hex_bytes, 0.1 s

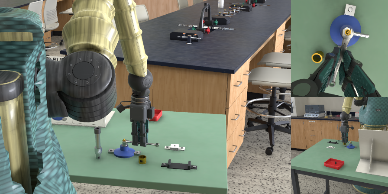R -19 655 1438, 0 100 0, 27 0 96, 11. Camera 1575, 0 32 95, 100 0 0

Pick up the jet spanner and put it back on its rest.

7FA7E68007FF800868FF8
